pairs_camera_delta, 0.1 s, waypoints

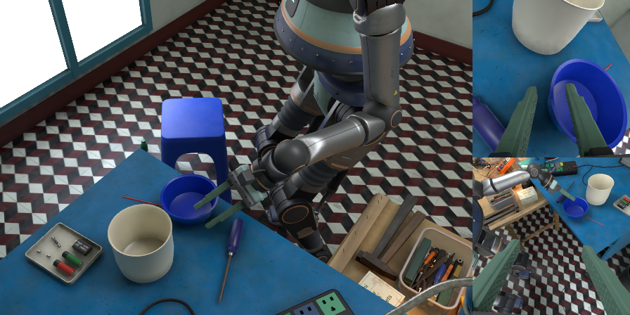R -155 -446 1079, 32 95 -2, -94 31 -13, 80. L -66 123 1013, -77 55 32, -53 -83 15, 36. Camera 861, 2 -70 -71

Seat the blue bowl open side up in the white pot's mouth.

R: position x=+0 y=+0 z=+0 | L: position x=+1 y=+0 z=+0 rotation rx=+0.1 ry=-0.1 rz=-0.2 grip=-11
